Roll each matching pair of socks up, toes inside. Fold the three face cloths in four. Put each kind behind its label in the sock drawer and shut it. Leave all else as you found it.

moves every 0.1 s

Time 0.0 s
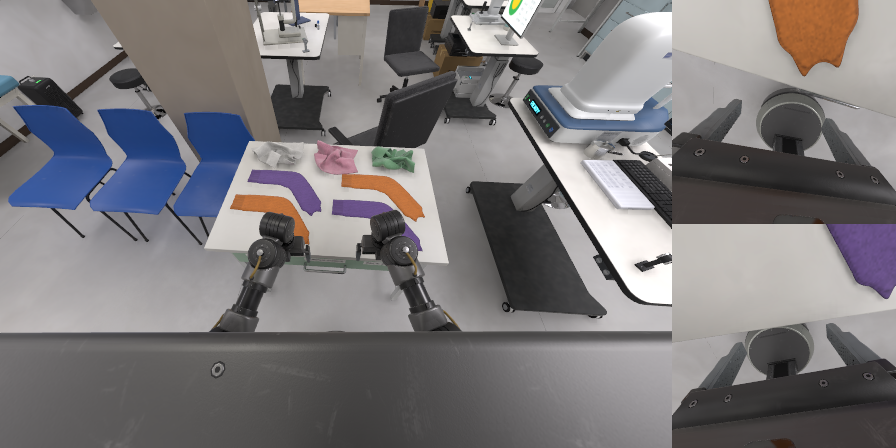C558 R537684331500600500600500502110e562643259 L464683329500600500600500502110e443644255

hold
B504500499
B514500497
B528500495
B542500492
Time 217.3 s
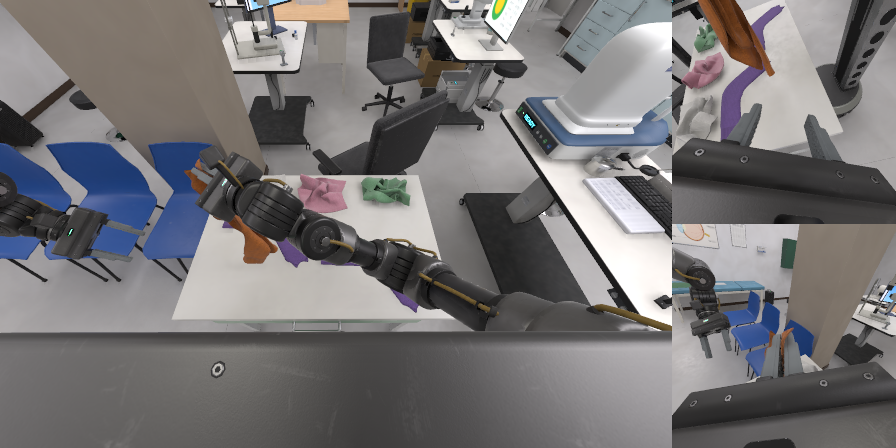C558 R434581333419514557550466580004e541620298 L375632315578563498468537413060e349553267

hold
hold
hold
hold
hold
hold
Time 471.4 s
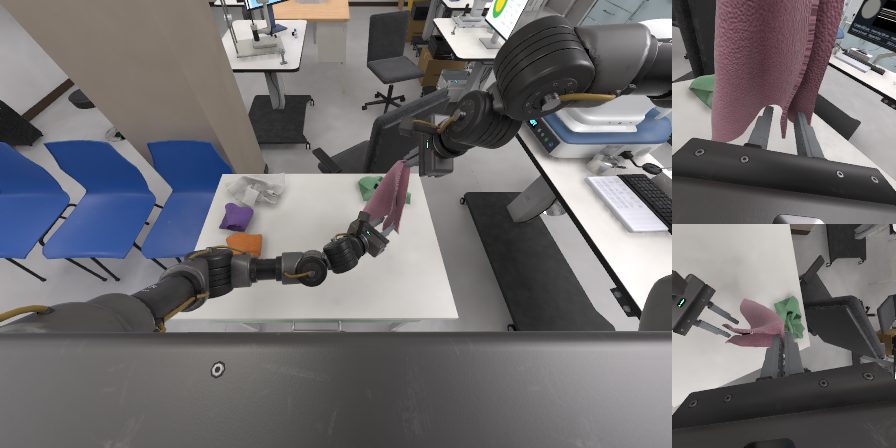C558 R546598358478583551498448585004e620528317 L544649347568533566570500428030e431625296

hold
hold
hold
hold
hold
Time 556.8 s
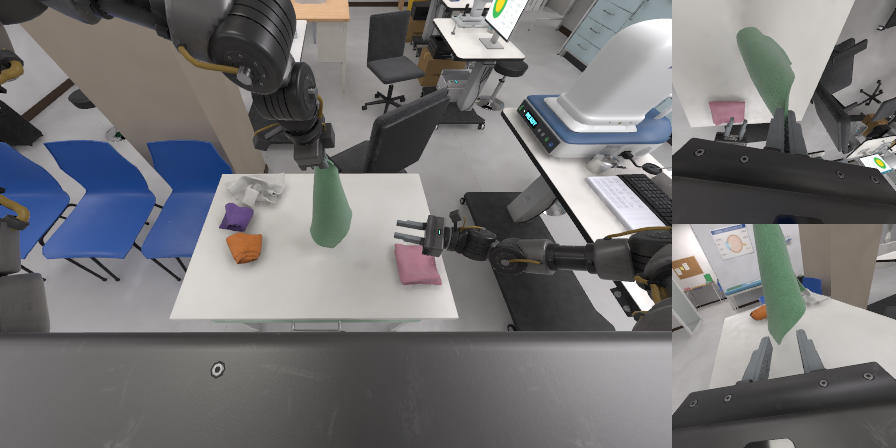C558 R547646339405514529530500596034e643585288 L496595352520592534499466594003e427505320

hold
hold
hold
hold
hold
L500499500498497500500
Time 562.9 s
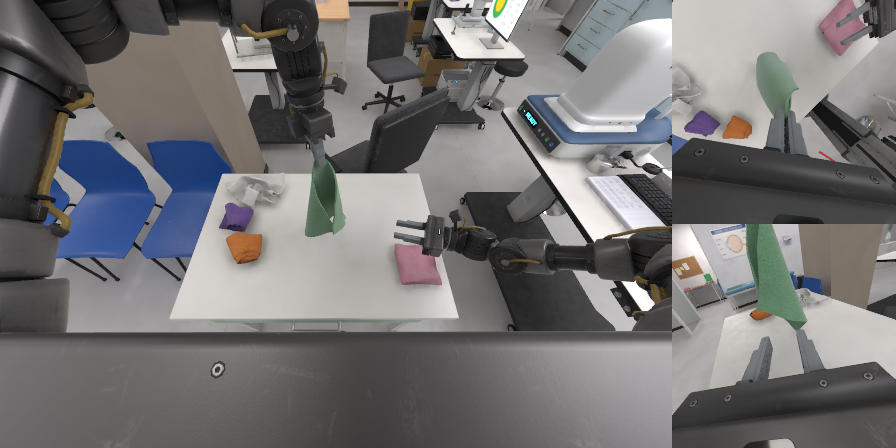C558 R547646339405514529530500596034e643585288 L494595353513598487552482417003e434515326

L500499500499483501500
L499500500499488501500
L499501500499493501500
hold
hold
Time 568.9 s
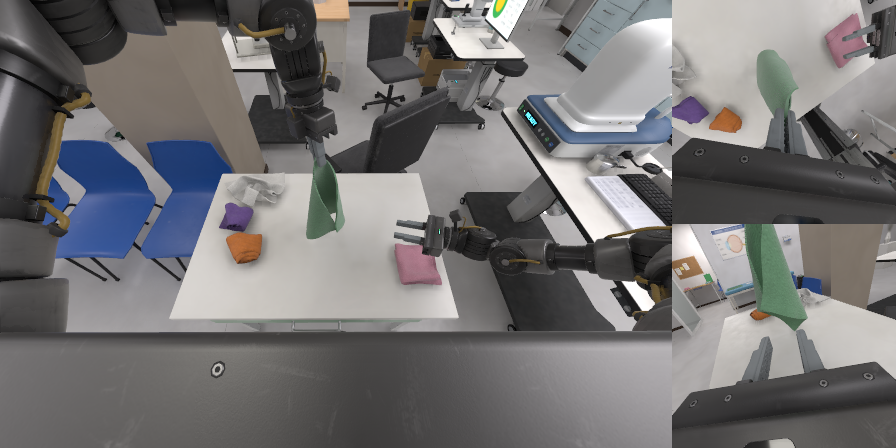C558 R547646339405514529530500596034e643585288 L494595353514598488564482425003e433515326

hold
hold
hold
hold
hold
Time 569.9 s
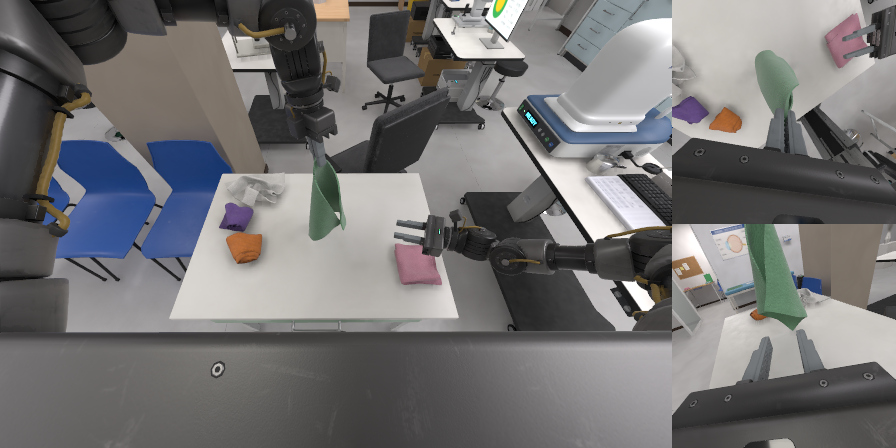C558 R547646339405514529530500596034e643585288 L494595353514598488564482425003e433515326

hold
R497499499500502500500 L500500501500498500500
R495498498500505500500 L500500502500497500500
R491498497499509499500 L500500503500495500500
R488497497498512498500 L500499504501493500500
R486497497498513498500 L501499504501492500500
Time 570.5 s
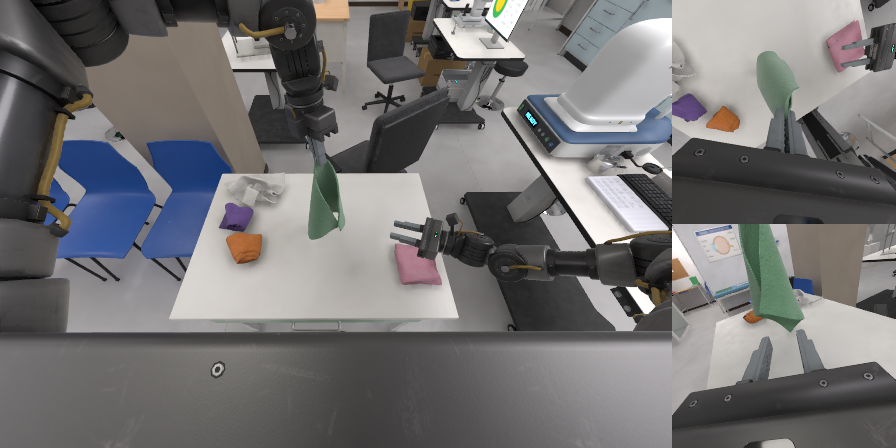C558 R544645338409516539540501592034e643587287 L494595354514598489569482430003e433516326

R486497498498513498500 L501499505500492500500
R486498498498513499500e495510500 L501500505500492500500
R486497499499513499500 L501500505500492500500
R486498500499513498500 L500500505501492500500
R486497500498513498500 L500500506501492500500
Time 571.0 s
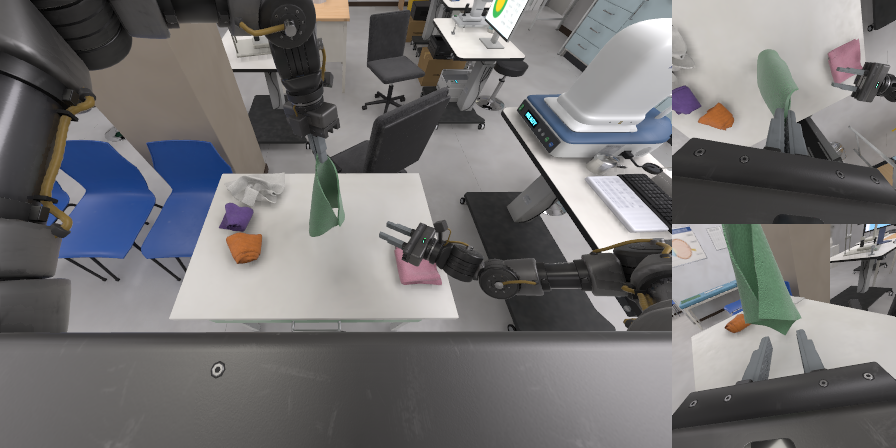C558 R537644338421520558559502581034e641592286 L494595357516598492578482439003e433517326

R486497500498513498500 L500500505500492500500
R486497500498513498500 L501500505500492501500
R486498501498513498500 L501500506500491501500
R487498502498513499500 L501500506500491500500
R486498503499514499500 L501500506500490500500
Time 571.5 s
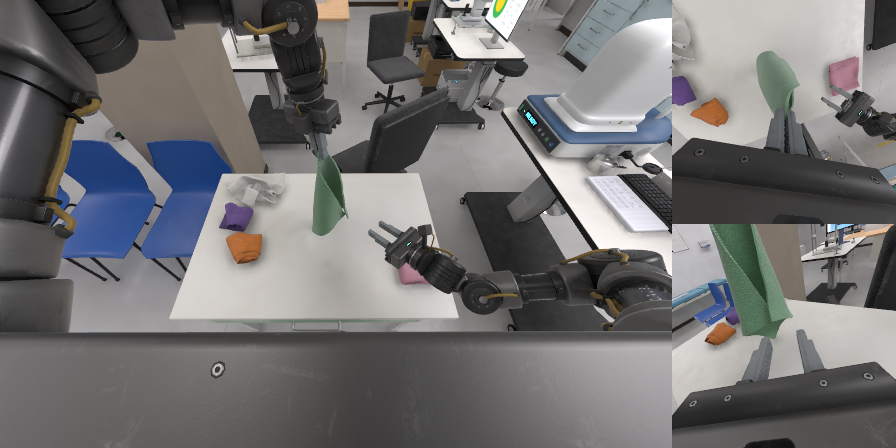C558 R531642338436524573575502566034e633603286 L494595360516599494586483451003e434518327

R486498504499514498500 L501499506500490500500
R486499505498513498500e467530501 L501499506500490500500
R486498507498513498500e464530501 L501499506500491499500
R485498508498513498500e459532498 L501500506499491499500
R486499507499513498500e457533495 L500500506499491500500
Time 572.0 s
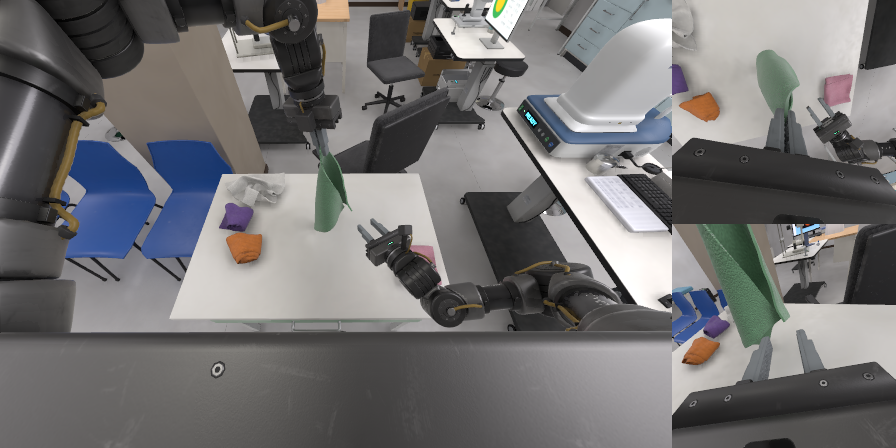C558 R524642341455529584588501547034e617618286 L495595363518598496592482466003e434519328

R488499506499511499500e462529492 L500500505500492500500
R492499504499508499500e470523490 L500500504500494500500
R496499503499505499500 L501500502500496500500
hold
hold
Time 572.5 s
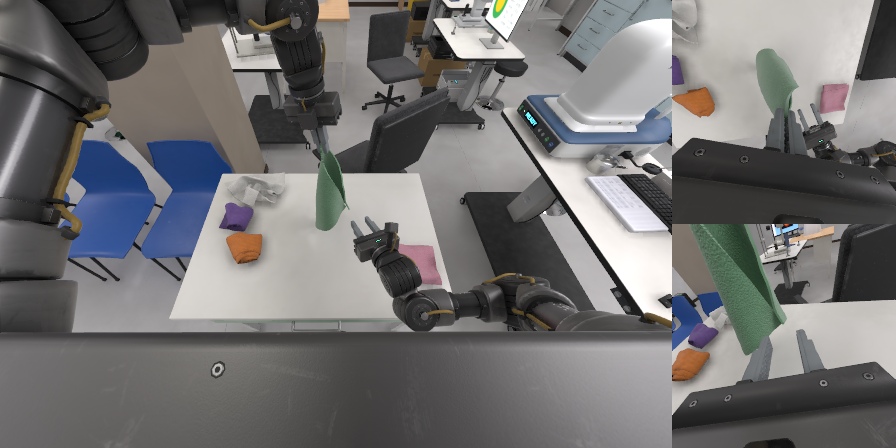C558 R520641343465531589593500536034e605627283 L495595365518598497595482474003e435520328

hold
hold
hold
hold
hold
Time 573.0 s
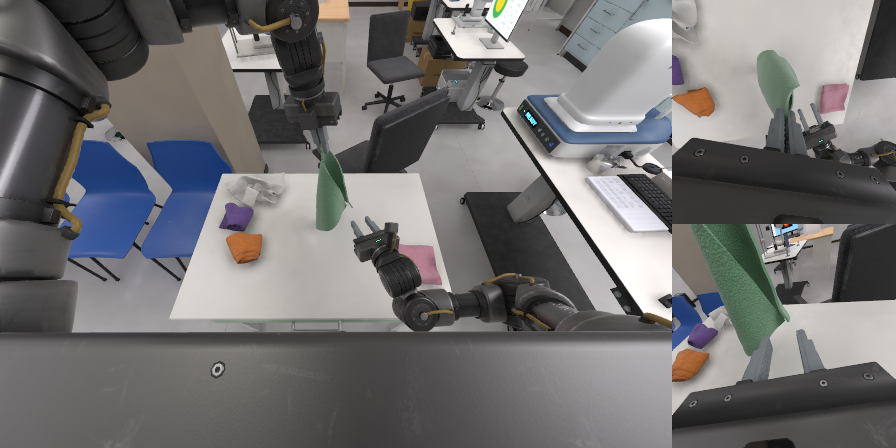C558 R520641343466531589593500536034e605627283 L495595365518598497595482474003e435520328

hold
hold
hold
hold
hold
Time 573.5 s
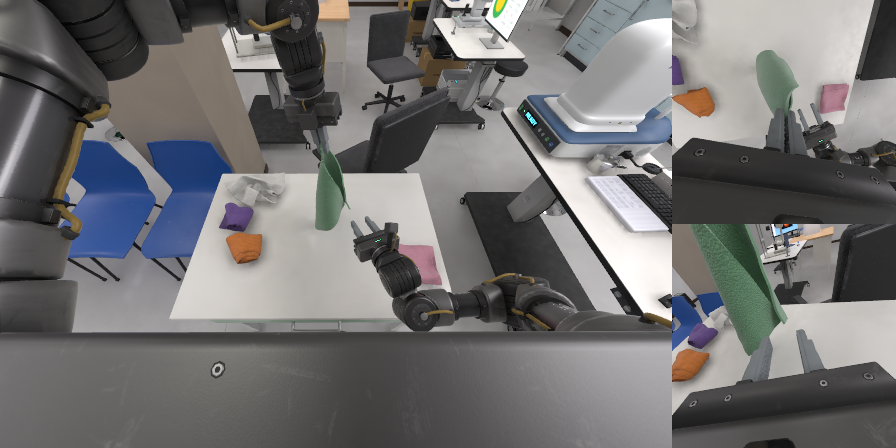C558 R520641343465531589593500536034e605627283 L495595365518598497595482474003e435520328

hold
hold
hold
hold
hold
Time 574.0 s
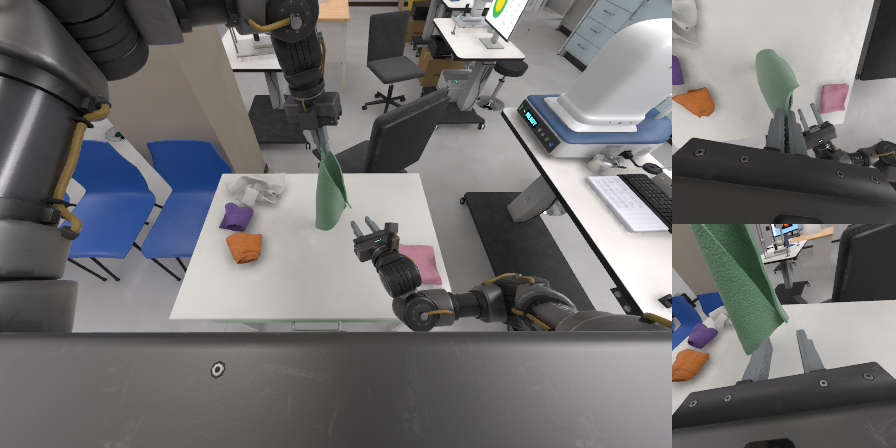C558 R520641343465531589593500536034e605627283 L495595365518598497595482474003e435520328

hold
hold
hold
hold
hold
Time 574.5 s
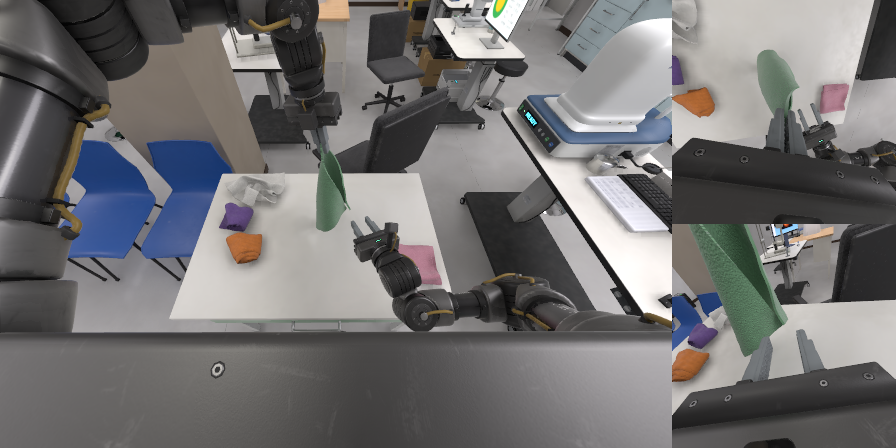C558 R520641343465531589593500536034e605627283 L495595365518598497595482474003e435520328

hold
hold
hold
hold
hold
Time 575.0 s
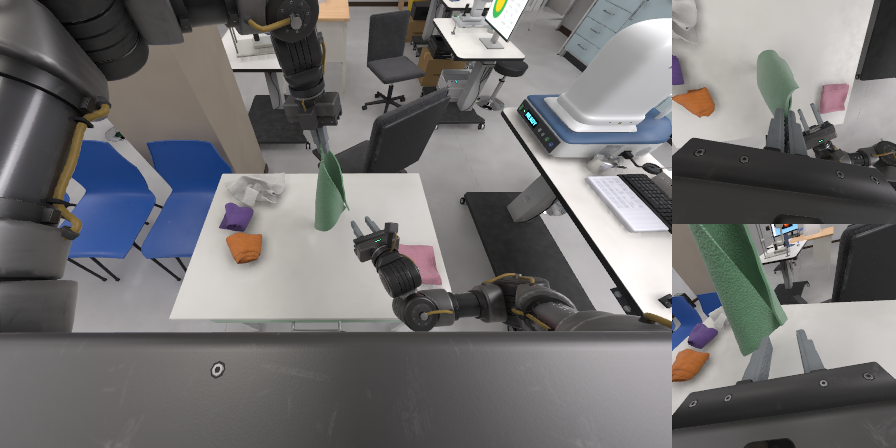C558 R520641343465531589593500536034e605627283 L495595365518598497595482474003e435520328

R497502502502501499500
R495503506504501497497e490507493
R492505510505502495500e485512489
R491506513506502493500e482513488
R490506514507502492500e479511493
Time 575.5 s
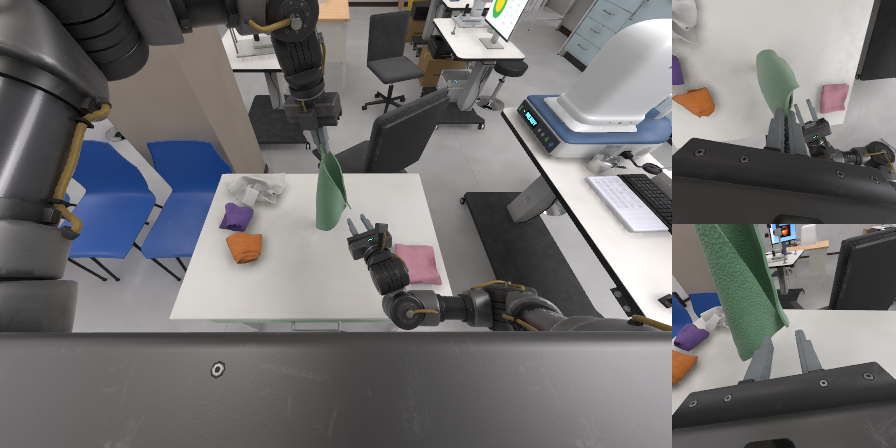C558 R517644347470526592594491533031e600631279 L495595365518598497595482474003e435520328

R491506516508502492496e480509495
R492506516508502492500
R493505517506502493500
R494504517504501496500
R494504518502501499497
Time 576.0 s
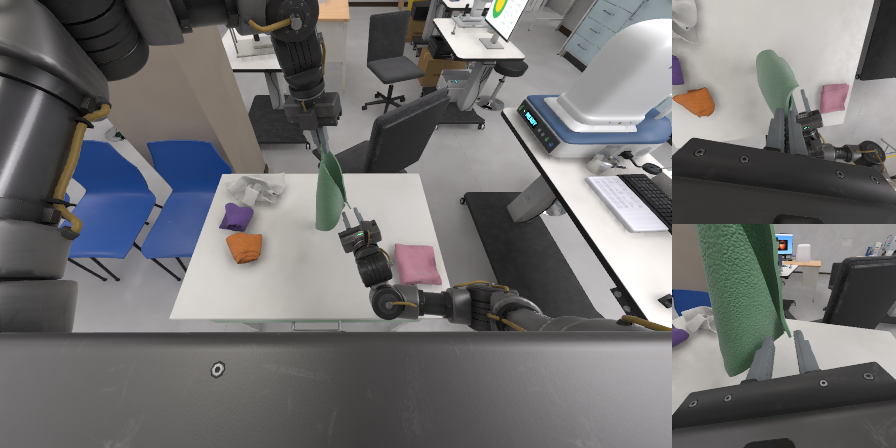C558 R513646356475519595593478529024e591634280 L495595365518598497595482474003e435520328

R496504518
R496503518
R497502515
R498501512
R499501506
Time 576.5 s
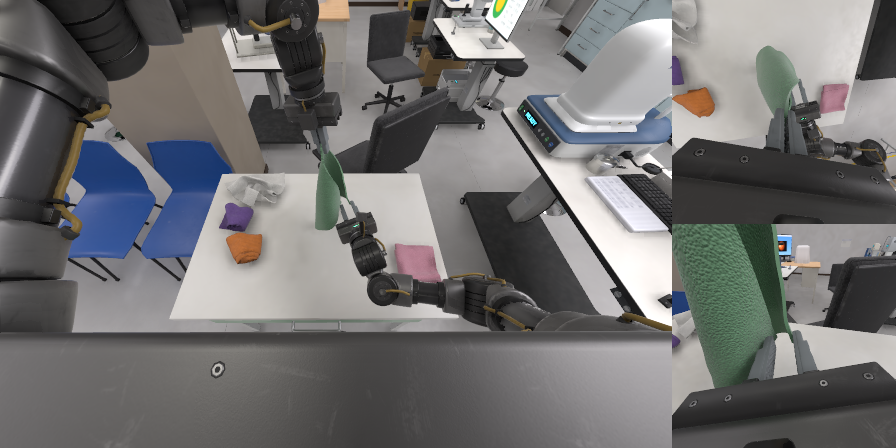C558 R511648363475519595593478528024e589632284 L495595365518598497595482474003e435520328

hold
hold
hold
hold
hold
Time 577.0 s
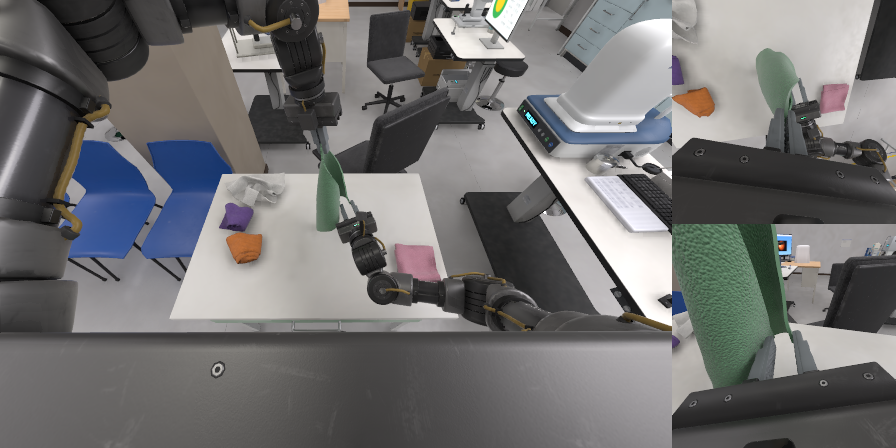C558 R511648363475519595593478529024e589632284 L495595365518598497595482474003e435520328

hold
hold
hold
hold
hold
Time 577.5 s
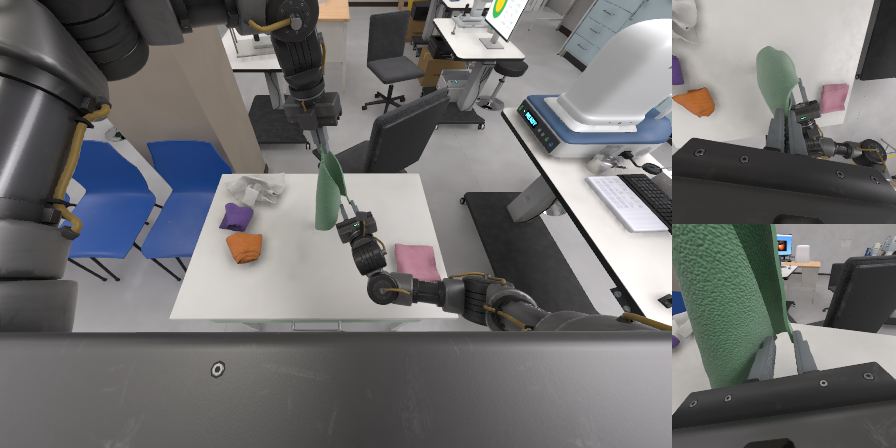C558 R511648363475519595593478529024e589632284 L495595365518598497595482474003e435520328

hold
hold
hold
hold
hold
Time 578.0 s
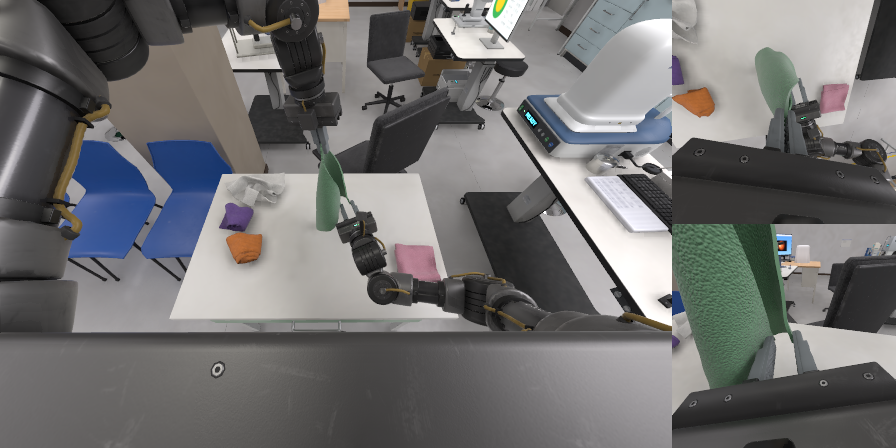C558 R511648363475519595593478529024e589632284 L495595365518598497595482474003e435520328

hold
hold
hold
hold
hold
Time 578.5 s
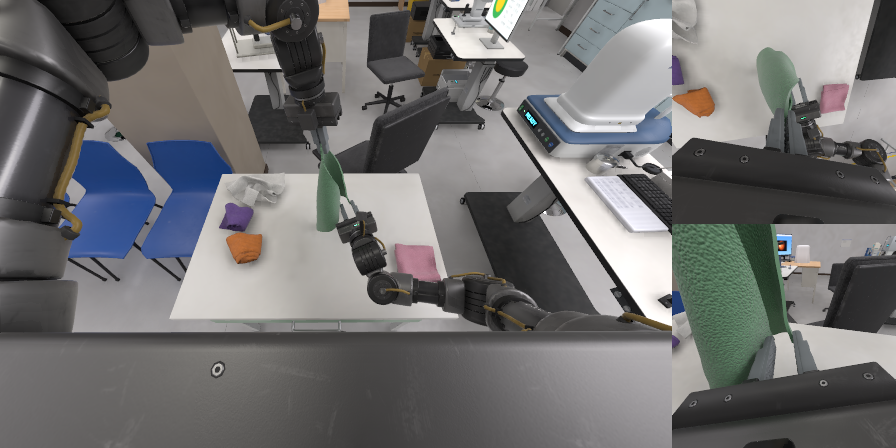C558 R511648363475519595593478529024e589632284 L495595365518598497595482474003e435520328

hold
hold
hold
hold
hold
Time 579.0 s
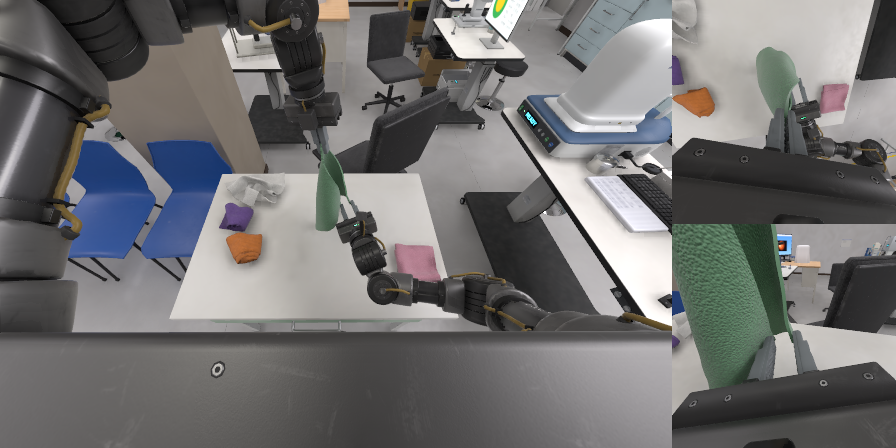C558 R511648363475519595593478529024e589632284 L495595365518598497595482474003e435520328

hold
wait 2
R502499500500500500497
R503499500500500500506
R505499502
R505499503
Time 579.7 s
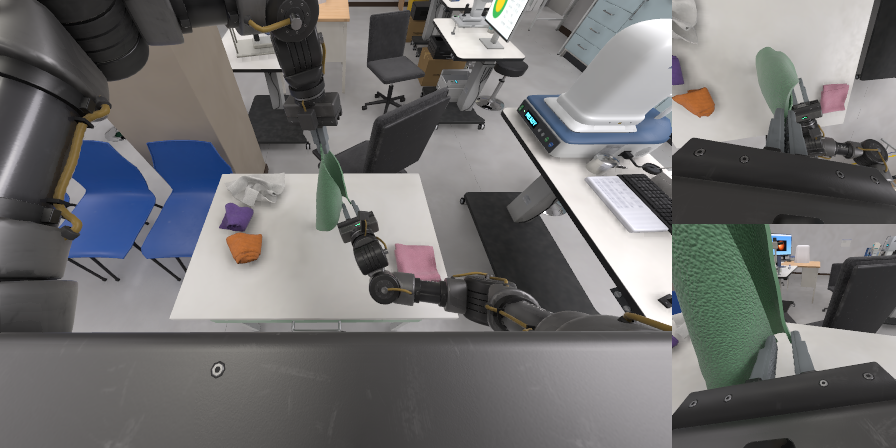C558 R512648364475519595593478529020e590632284 L495595365518598497595482474003e435520328

R504499504
R502499504
R501500505
R500500504e502496506
R500501503e501497505
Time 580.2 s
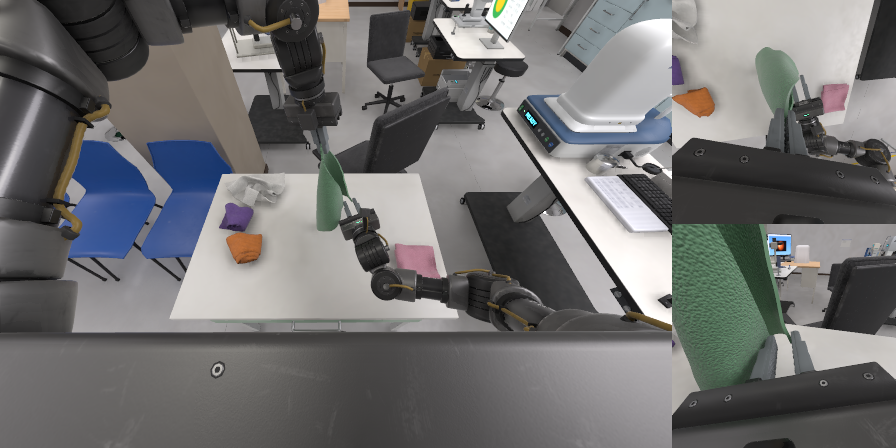C558 R513647366475519595593478529020e591631285 L495595365518598497595482474003e435520328

R500500501
hold
hold
hold
hold
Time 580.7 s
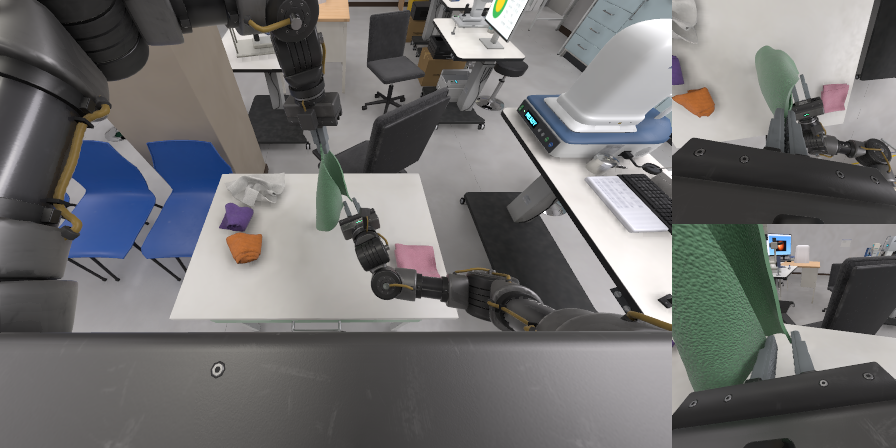C558 R513647366475519595593478529020e591630286 L495595365518598497595482474003e435520328

hold
hold
hold
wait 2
R500500498
R501499496
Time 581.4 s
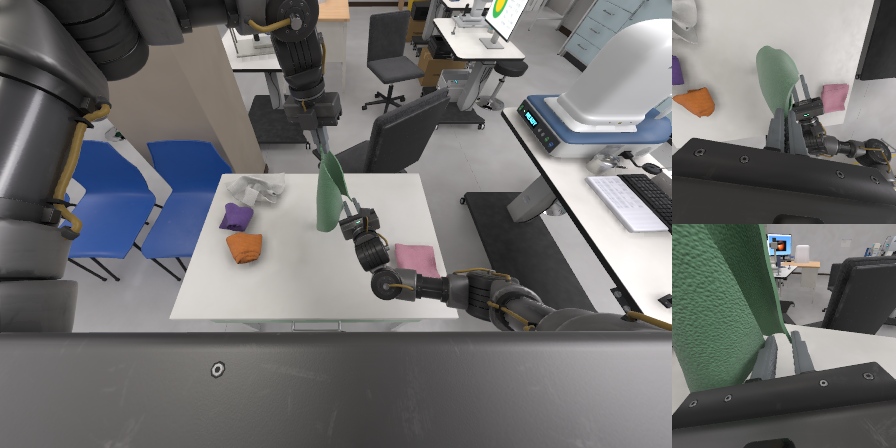C558 R513647366475519595593478529020e591631286 L495595365518598497595482474003e435520328

R501499494
R502499493500500500503
R501499491
R501498491500500500506
R501498491
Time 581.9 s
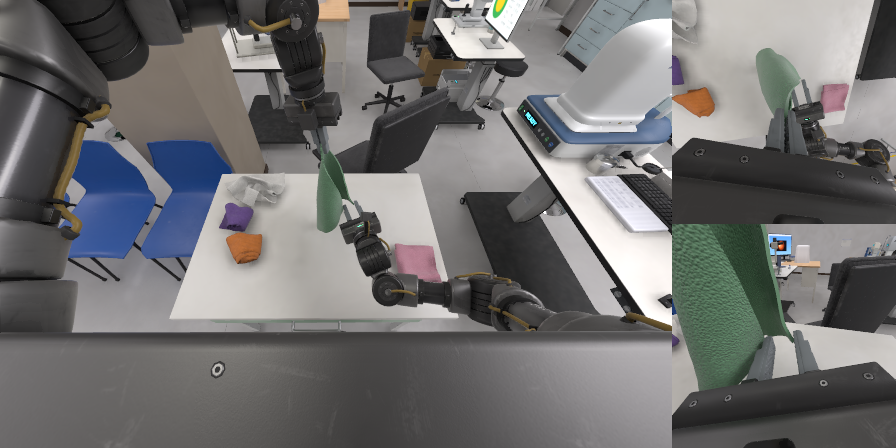C558 R514647362475519595593478529026e592631284 L495595365518598497595482474003e435520328

R501498492500500500503
R501499491
R501499491500500500504
R501499491
R501498492500500500503
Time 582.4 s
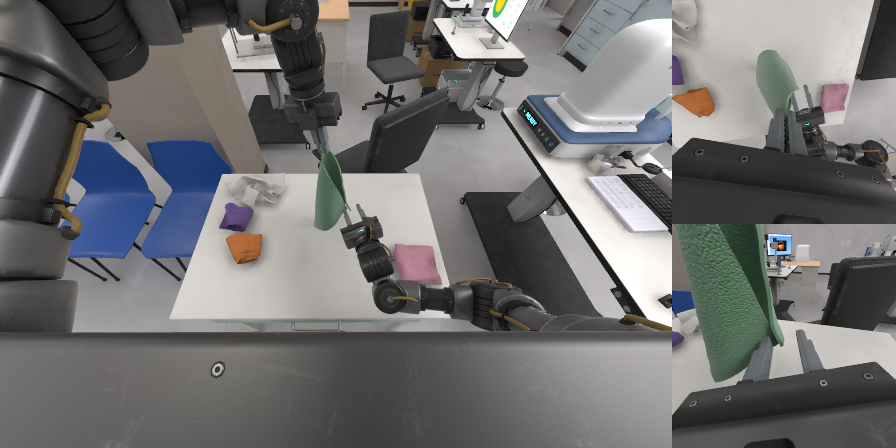C558 R515646358475519595593478529036e592633281 L495595365518598497595482474003e435520328

R501498492
R500498492
R500499493
R500499494
hold
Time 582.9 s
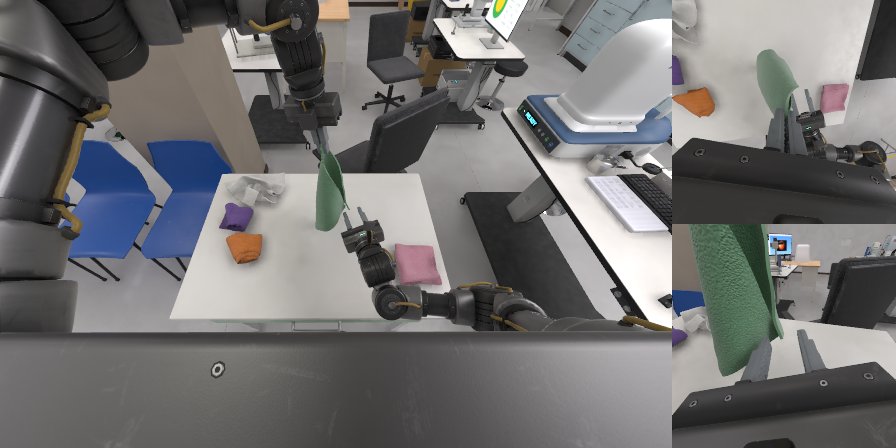C558 R515646354475520595593478529036e593634279 L495595365518598497595482474003e435520328

hold
hold
hold
hold
hold
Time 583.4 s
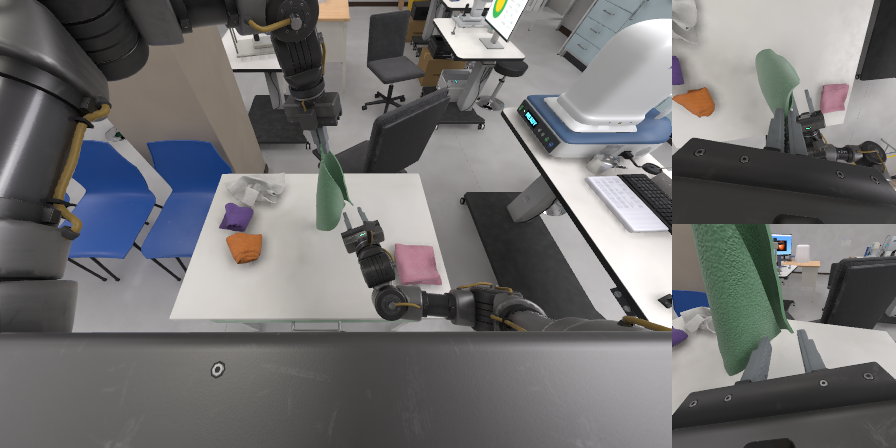C558 R515645354475519595593478529036e593634279 L495595365518598497595482474003e435520328

hold
hold
hold
hold
hold
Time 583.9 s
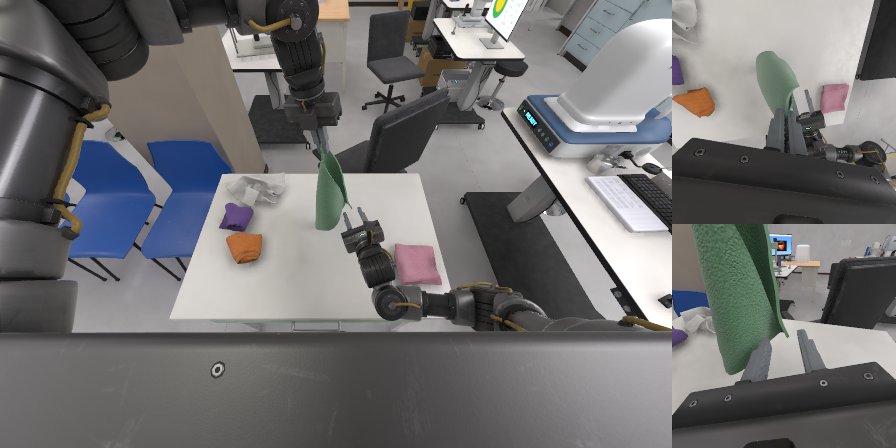C558 R515645354475519595593478529036e593634279 L495595365518598497595482474003e435520328

hold
hold
hold
hold
hold
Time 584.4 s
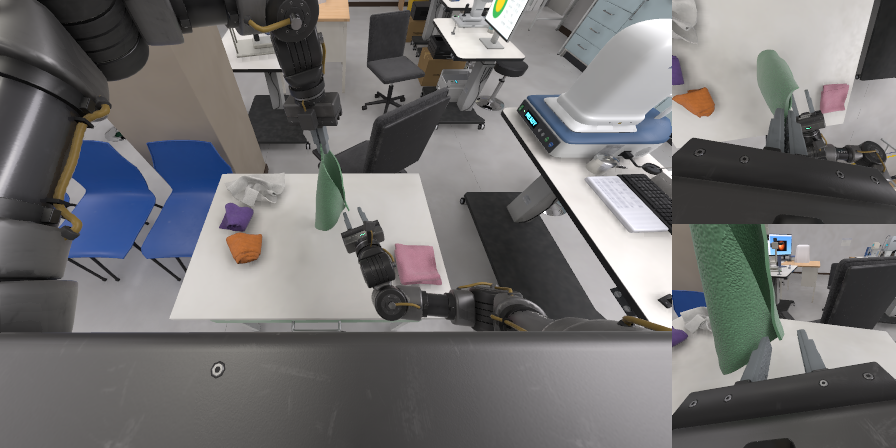C558 R515645354475519595593478529036e593634279 L495595365518598497595482474003e435520328

hold
hold
hold
hold
hold
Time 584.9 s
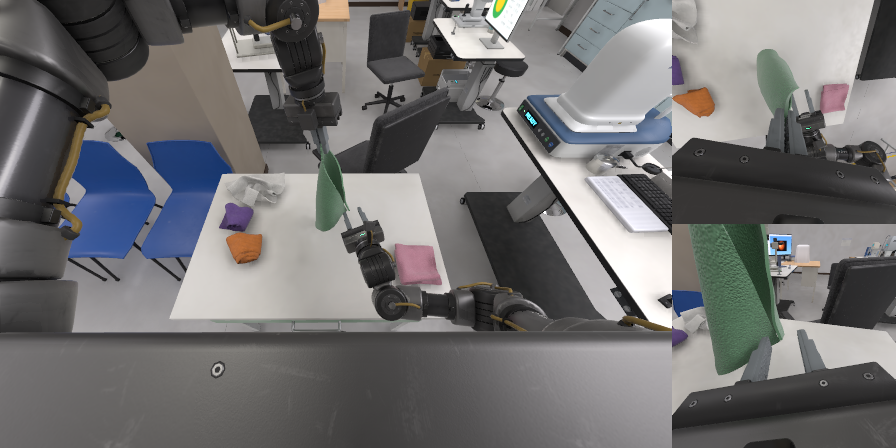C558 R515645354475519595593478529036e593634279 L495595365518598497595482474003e435520328

hold
hold
hold
hold
hold
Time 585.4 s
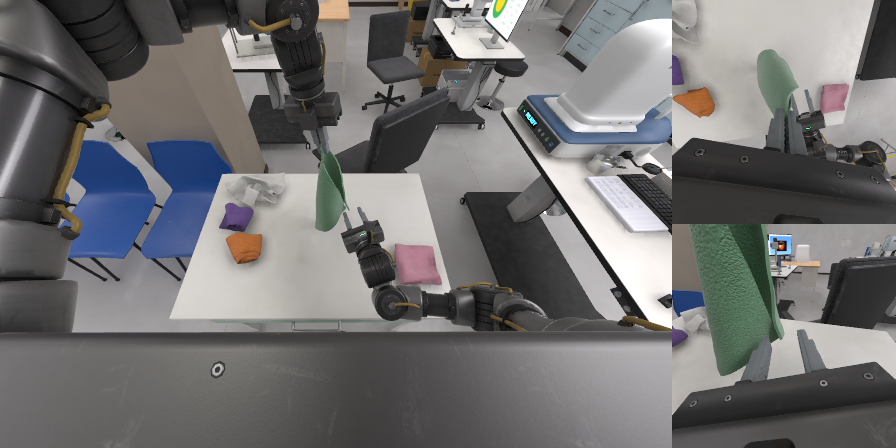C558 R515645354475519595593478529036e593634279 L495595365518598497595482474003e435520328

hold
hold
hold
hold
hold
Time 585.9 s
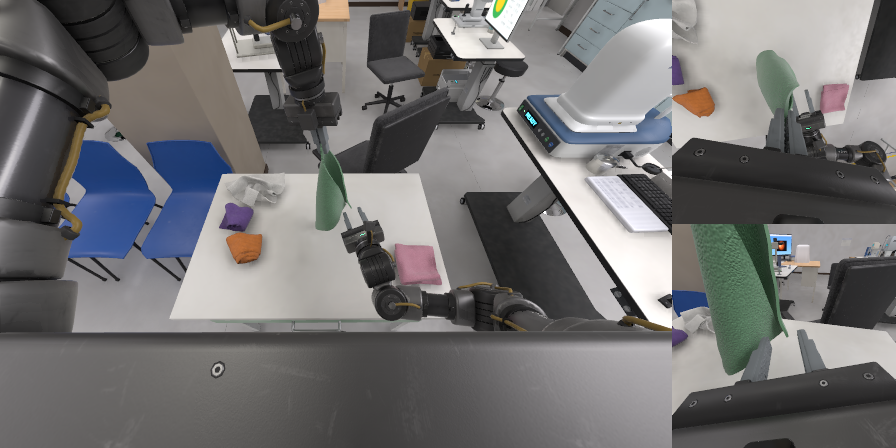C558 R515645354475519595593478529036e593634279 L495595365518598497595482474003e435520328

hold
hold
hold
hold
R499500502
R499501505
